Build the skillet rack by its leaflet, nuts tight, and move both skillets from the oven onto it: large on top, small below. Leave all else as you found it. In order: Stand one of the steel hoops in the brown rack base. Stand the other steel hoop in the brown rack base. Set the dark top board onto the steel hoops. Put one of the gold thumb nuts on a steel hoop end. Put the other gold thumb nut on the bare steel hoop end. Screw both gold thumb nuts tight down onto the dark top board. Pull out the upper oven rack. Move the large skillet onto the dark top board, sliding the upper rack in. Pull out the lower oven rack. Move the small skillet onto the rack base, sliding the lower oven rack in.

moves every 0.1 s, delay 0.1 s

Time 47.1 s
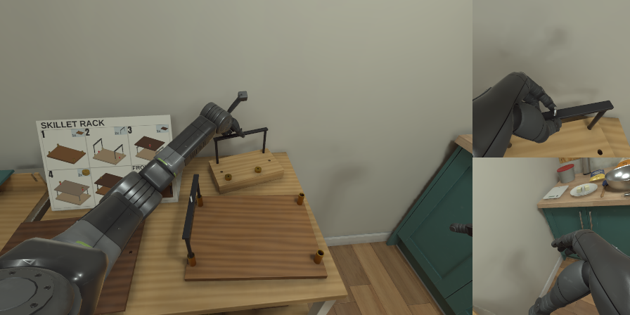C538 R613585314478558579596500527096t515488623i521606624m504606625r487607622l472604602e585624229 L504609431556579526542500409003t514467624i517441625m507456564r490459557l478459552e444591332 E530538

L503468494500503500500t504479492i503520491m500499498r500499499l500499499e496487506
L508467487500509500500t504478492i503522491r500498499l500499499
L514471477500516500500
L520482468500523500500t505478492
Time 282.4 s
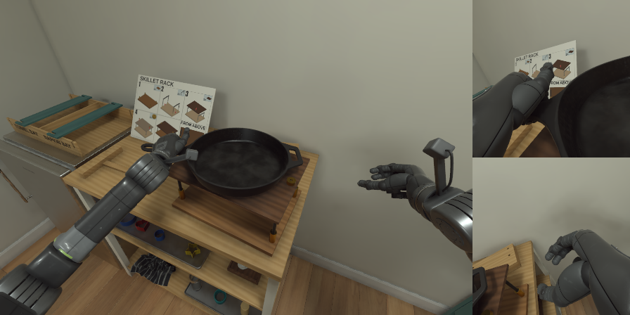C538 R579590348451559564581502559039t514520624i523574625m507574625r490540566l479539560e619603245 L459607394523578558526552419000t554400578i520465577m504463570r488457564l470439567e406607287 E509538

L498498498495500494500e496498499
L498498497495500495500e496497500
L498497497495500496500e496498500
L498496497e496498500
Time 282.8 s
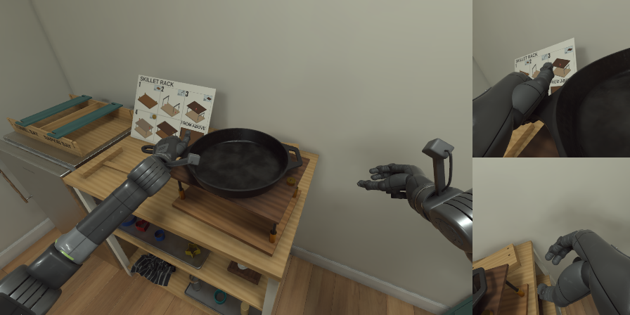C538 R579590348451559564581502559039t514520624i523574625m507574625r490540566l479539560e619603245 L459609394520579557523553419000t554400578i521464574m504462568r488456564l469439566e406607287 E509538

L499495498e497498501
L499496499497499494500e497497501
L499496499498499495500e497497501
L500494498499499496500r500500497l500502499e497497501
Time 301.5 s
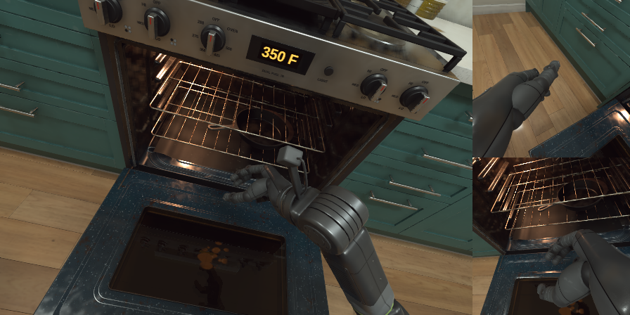C546 R521597320430570514535517592039t514520624i523574625m507574625r490540566l479539560e599610259 L417599269535572560593483467000t565404580i523419605m505416611r487421606l468432591e420616176 E472522

R500501499499500500500 L500501500
hold
hold
Rt501500500i501501500
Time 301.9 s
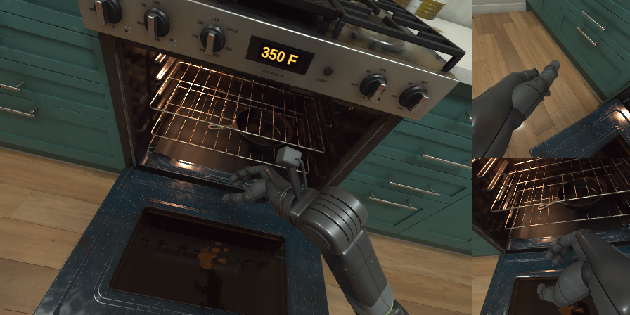C546 R521597320430570513535518592039t515520624i523574625m507574625r490540566l479539560e599610259 L417600270535573559593482467000t565404580i523419605m505416611r487421606l468432591e420616177 E472522

Rt516508501i501511501m500505502r500500501
Rt540526493i502532497m500521503r499500517l500500504
Rt552547478i503555483m499555495r496527548l496508529
Rt538561461i502553476m498569479r492578547l488541544
Rt504564454i501538475m498555476r493599518l478575526
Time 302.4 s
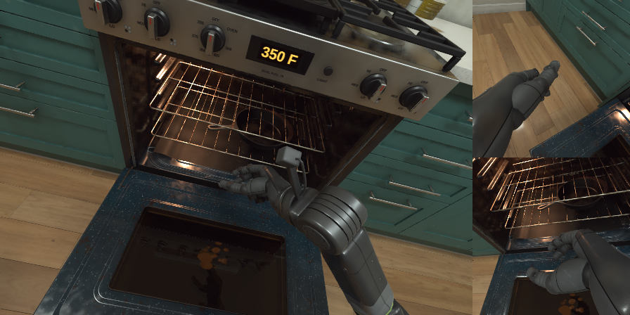C546 R521597320430570513535518592049t568560607i526625613m506624623r487563613l477546588e599610259 L417600270535573559593482467000t565404580i523419605m505416611r487421606l468432591e420616177 E472522

Rt490542468r496577489l482575498
Rt491519484i500505496m499504496l493539490
Rt494502500i496489511m499493506r500510491l500512492
Rt496487509i491459527m499454520r500483510l501494505
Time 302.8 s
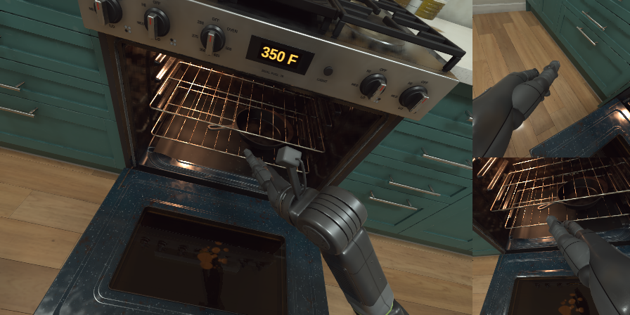C546 R521597320430570513535518592027t561601574i526640601m504647608r483640603l459615593e599610259 L417600270535573559593482467000t565404580i523419605m505416611r487421606l468432591e420616177 E472522

Rt488473514i491428527m500411502r504430513l507461511
Rt477460510i495421514m502406466r507403481l516429492
Rt467454499i498448502m502439454r507422455l516432466
Rt475467494i500476497r504466452l518464457
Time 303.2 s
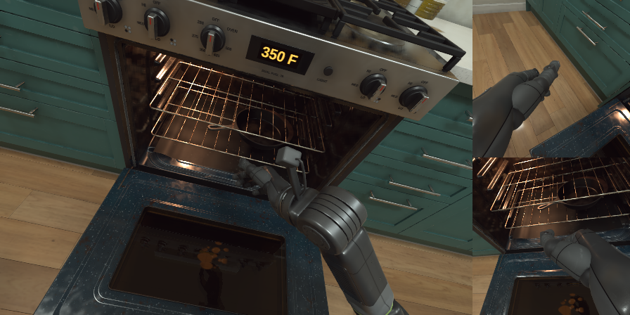C546 R521597320430570513535518592000t543572588i517565628m505552599r488555605l462555597e599610259 L417600269535573559593482467000t565404580i523419605m505416611r487421606l468432591e420616177 E472522

Rt485482495i500493498m501497490l508493475
Rt493493496m500499497r500500492l501499492
R502501501501500499500m500500495r500500497l500500497
R508506507504500496500t498498498i501496499m500500495r500500498
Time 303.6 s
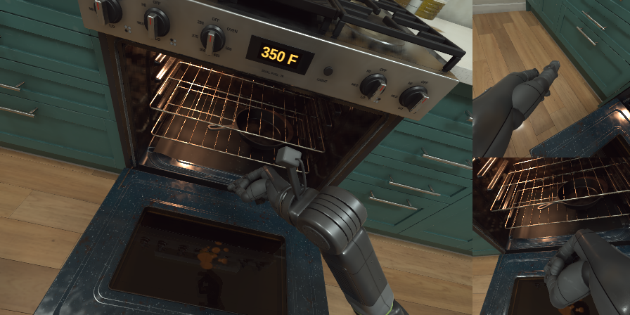C546 R521597320430570513535518592000t523546582i517551625m506543579r490540568l478538562e599610259 L417600270535573559593482467000t565404580i523419605m505416611r487421606l468432591e420616177 E472522

R516512516508501493500i500497499
R524518524512502490500i500496499
R530522529515502487500i500499500
R532524531516503486500
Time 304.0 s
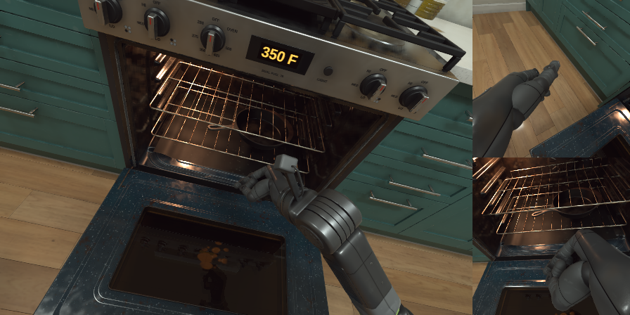C546 R530605329440576526538498593000t521544580i517548625m506544574r490540566l478538560e606608253 L417600269535573559593482467000t565404580i523419605m505416611r487421606l468432591e420616177 E472522

R532525532517503486500
R532526532516503485500e510497484
R532526532515502485500e506498489
R532526532515502484500e501501492
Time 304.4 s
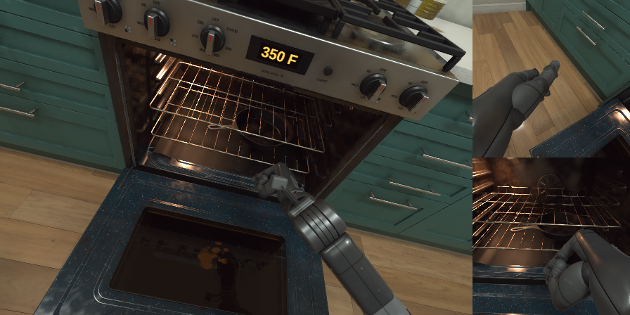C546 R544616344457579545537470588000t521544580i517547624m506544574r490540566l478538560e610607247 L417600270535573559593482467000t565404580i523419605m505416611r487421606l468432591e420616177 E472522

R532527533514503483500e495506494
R531525533513503483500e490508498
R531525533513503483500e486510500
R532526533512503482500
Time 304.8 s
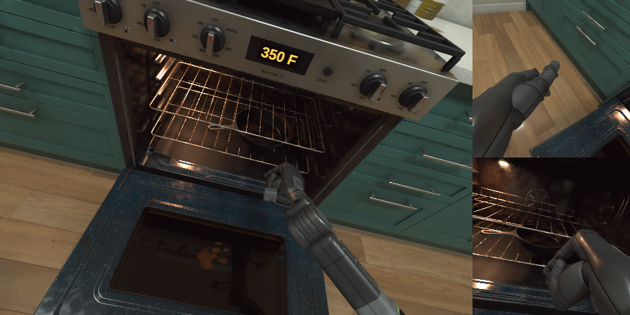C546 R558627358478577560530446579000t521544580i517547624m506544574r490540566l478538560e608609246 L417600270535573559593482467000t565404580i523419605m505416611r487421606l468432591e420616177 E472522

R531526533511503481500
R531525534511503481500
R531525533510503481500e466517510
R526522530509502484500e465515513
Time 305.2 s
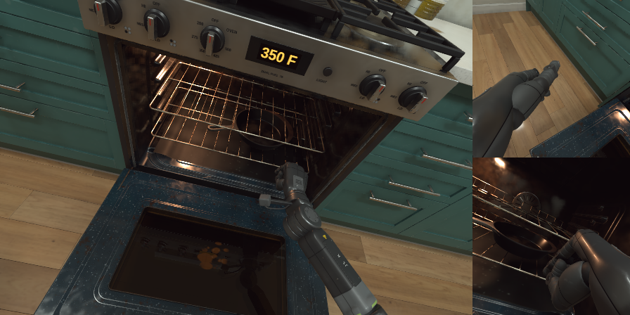C546 R571638372500570572515429569000t521544580i517547624m506544574r490540566l478538560e597615248 L417600270535573559593482467000t565404580i523419605m505416611r487421606l468432591e420616176 E472522

R521518529507502488500
R513513526504501493500
R507508526
R504504525
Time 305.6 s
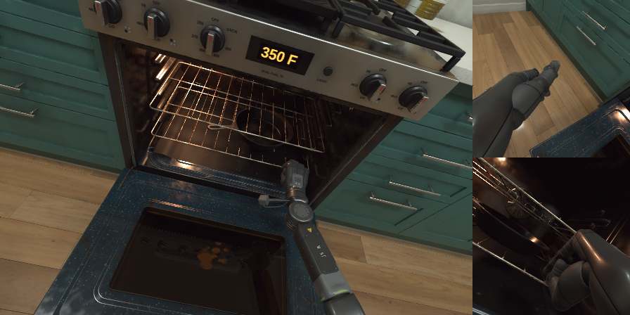C546 R578644383508565576507424564000t521544580i517547624m506544574r490540566l478538560e587617256 L417600270535573559593482467000t565404580i523419605m505416611r487421606l468432591e420616176 E472522

R503503523
R502501515
hold
hold
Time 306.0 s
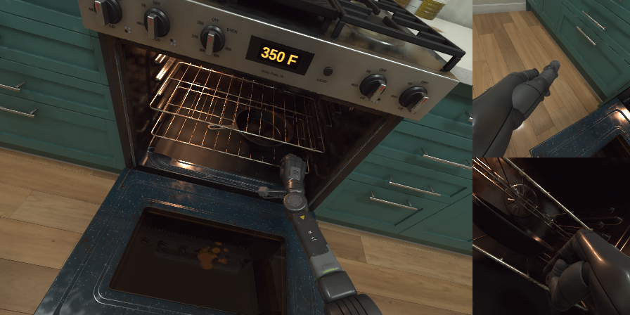C546 R579646391509565576507424564000t521544580i517547624m506544574r490540566l478538560e585614263 L417600269535573559593482467000t565404580i523419605m505416611r487421606l468432591e420616176 E472522

hold
hold
R501502506497501500500
R502505511493501500500
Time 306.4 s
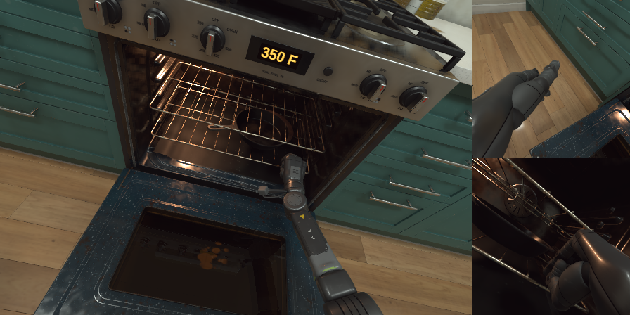C546 R579647392509567574508425566000t521544580i517547624m506544574r490540566l478538560e585614264 L417600269535573559593482467000t565404580i523419605m505416611r487421606l468432591e420616176 E472522

R501506510490500501500e492496513
R500505504490500501500e506493510
R500504502490500501500e518487511
R500506501489500502500e521483513
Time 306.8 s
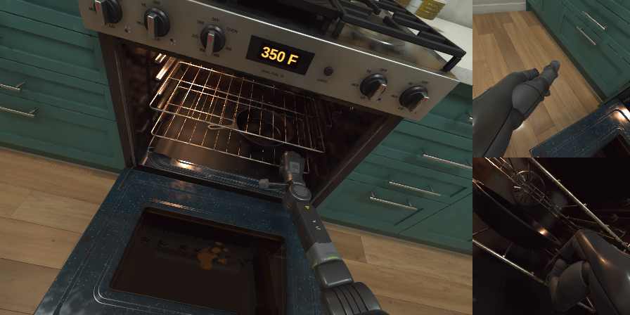C546 R579649394508575565509434575000t521544580i517547624m506544574r490540566l478538560e586612269 L417600269535573559593482467000t565404580i523419605m505416611r487421606l468432591e420616176 E472522

R500509501485500502500
R500513501481500503500
R501511496483500502500
R500505488488500502500
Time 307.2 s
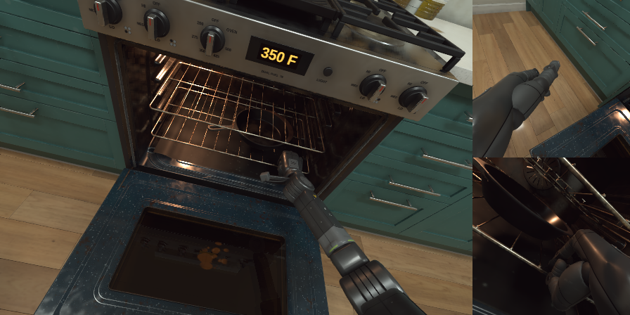C546 R579655394506588547510453587000t521544580i517547624m506544574r490540566l478538560e594602276 L417600269535573559593482467000t565404580i523419605m505416611r487421606l468432591e420616176 E472522

R498500482492500502500
R497498480493500501500
R496499473494500501500i500496499
R496499467494500501500
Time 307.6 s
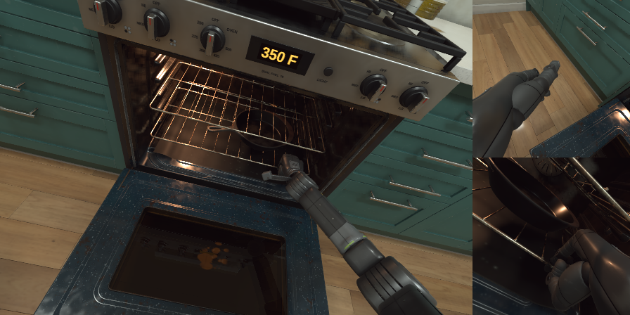C546 R578655384505593537511463592000t521544580i516556627m506544574r490540566l478538560e602599274 L417600269535573559593482467000t565404580i523419605m505416611r487421606l468432591e420616176 E472522

R495499462496500501500
R495498459i501491498e523498476
R495499457i502490497
R495499456i502489497
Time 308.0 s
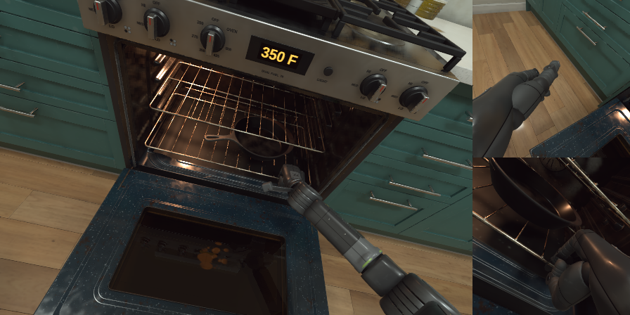C546 R576655368505594534511466593000t521544580i516556627m506544574r490540566l478538560e611598265 L417600269535573559593482467000t565404580i523419605m505416611r487421606l468432591e420616176 E472522

R495499456i502488496
R494499455i502487496
R495499459i502486496
R496498464i502486496
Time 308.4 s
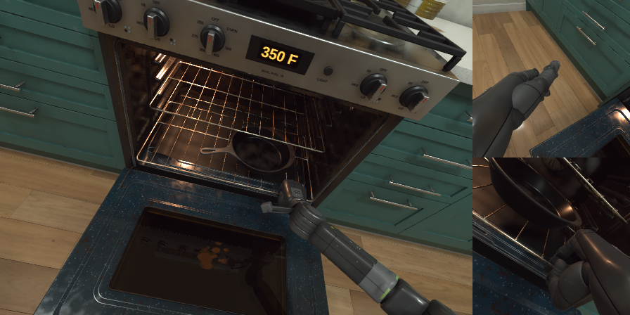C546 R574655354505594534511466593000t521544580i517553626m506544574r490540566l478538560e617598254 L417600269535573559593482467000t565404580i523419605m505416611r487421606l468432591e420616176 E472522

R496499471e509497483
R497499476i502486495e507497487
R498494486502500500500i502487495
R499487495505500500500i502487495
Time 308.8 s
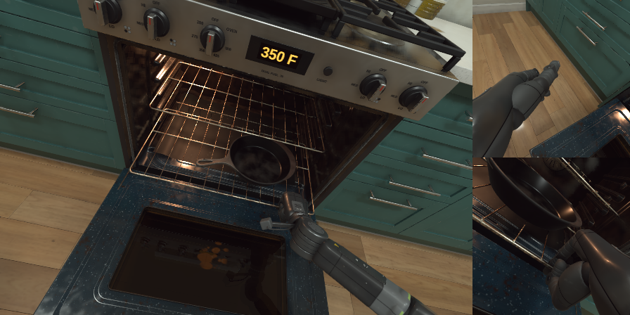C546 R573654345505594535511465593000t521544580i518545624m506544574r490540566l478538560e620597249 L417600269535573559593482467000t565404580i523419605m505416611r487421606l468432591e420616176 E472522

R499479499508500500500i502490496
R499474497509500500500i502491496
R499466492510500499500
R498458486512500499500
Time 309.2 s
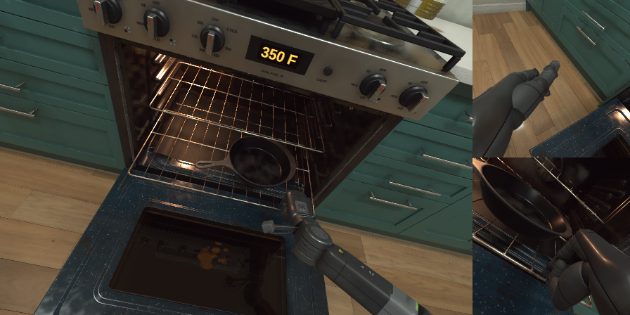C546 R573643344506589546510454588000t521543580i518541622m506544574r490540566l478538560e621596245 L417600270535573559593482467000t565404580i523419605m505416611r487421606l468432591e420616176 E472522

R498456485513500499500i499504502e509493483
R498463487511500499500i499507503e507493487
R499475492507500499500
R500488496
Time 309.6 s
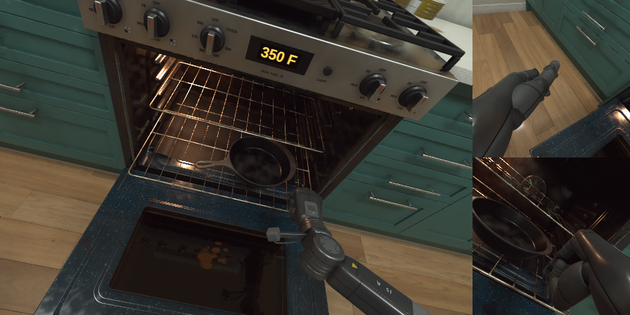C546 R572631340507582556509443582000t521544580i518546624m506544574r490540566l478538560e625593240 L416600270535573559593482467000t565404580i523419605m505416611r487421606l468432591e420616177 E472522

hold
R500498500
hold
hold
hold
R500498500
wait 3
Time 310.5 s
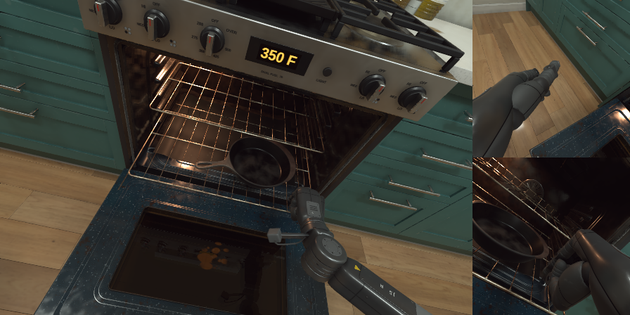C546 R572631340507582557509443582000t521544580i518547624m506544574r490540566l478538560e625593239 L416600270535573559593482467000t565404580i523419605m505416611r487421606l468432591e420616177 E472522

Ri500502501
Rt507508504i498523505m500500510r500500503
Rt521523508i499556500m498517538r499502523l500499508
Rt530536506i505581483m497565550r496534551l495512533
Rt529543496i507572471m498599525r493587541l486552542
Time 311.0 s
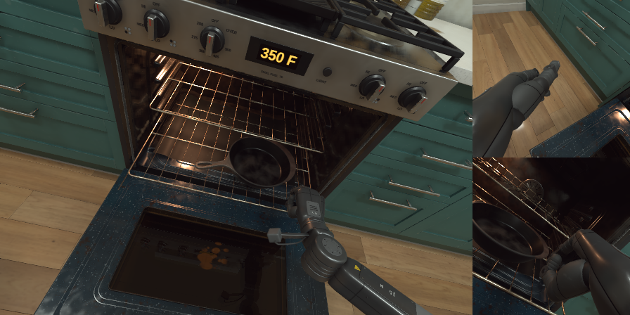C546 R572631340507582557509443582000t540563590i517597626m504559612r489542591l478538571e625593239 L416600270535573559593482467000t565404580i523419605m505416611r487421606l468432591e420616177 E472522

Rt518540484i509543475m500594490r493598512l481580519
Rt506527483i506516487r496571485l484570496
Rt498514489i504505495m501514489l493533487
Rt498505495i501491506m501494504r500509492l498508493
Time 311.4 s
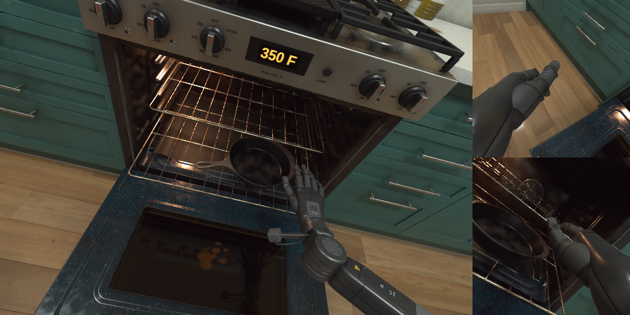C546 R572631340507582557509443582027t558603573i526640602m504650605r483640603l458616591e625593239 L416600270535573559593482467000t565404580i523419605m505416611r487421606l468432591e420616177 E472522

Rt503499500i498467513m501472515r501491505l500498502
Rt505496503i497449506m500452511r503464513l504482508
Rt504494507i498455498m500448501r504444507l508465506
Rt505494505i499472491m500461492r503452497l509459499
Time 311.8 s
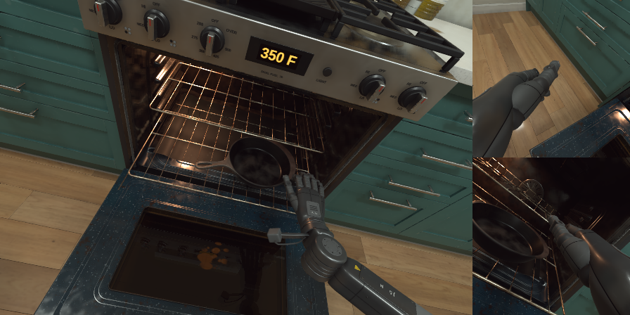C546 R572631340507582557509443582000t562599577i523588609m505596616r486596614l464590599e625593239 L416600270535573559593482467000t565404580i523419605m505416611r487421606l468432591e420616177 E472522

Rr501473493l506472494
Rt502497502
Rr500496498l501495497
R496499502
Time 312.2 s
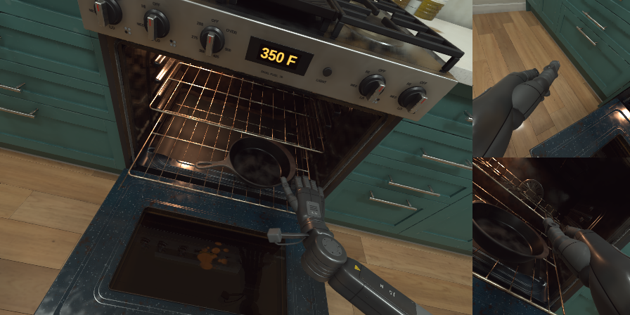C546 R572631340507582557509443582000t564595580i523581605m505585611r486579607l468570592e625593239 L416600270535573559593482467000t565404580i523419605m505416611r487421606l468432591e420616177 E472522

R487500507500498501500
R477501513500496502500
R466503519499494503500
R459504523499492504500e479516529
